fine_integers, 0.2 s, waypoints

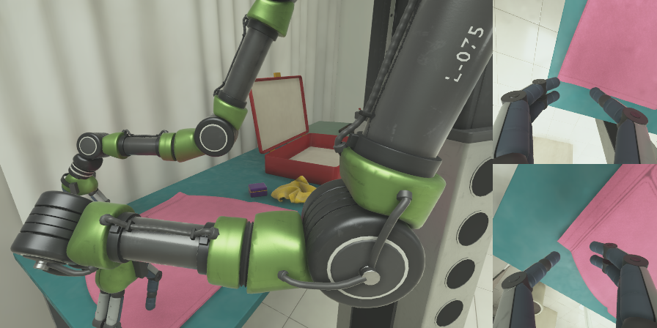R 622 -410 80, -1 0 -100, -100 8 1, 44, tips 0 -31 145, 12 30 147, -12 30 147. L 442 -3 80, 0 0 -100, -61 -79 0, 45, tips 0 31 145, 12 -30 147, -12 -30 147. Base. Camera 332 381 473, -24 -91 -33, -96 27 -4
62193,-41010,7989,21255,-23107,-105,4407,0,-3096,14511,1151,3021,14652,-1152,3021,14652,44197,-328,7982,-29715,10146,65,4466,0,3131,14538,1152,-3045,14653,-1151,-3045,14653,0,0,0

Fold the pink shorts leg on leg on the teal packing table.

61987,-41077,5252,21780,-22665,60,4436,0,-3122,14516,1152,2995,14659,-1151,2995,14659,44131,-561,5206,-29725,10229,28,4485,0,3159,14542,1152,-3010,14680,-1151,-3010,14680,-10,18,0
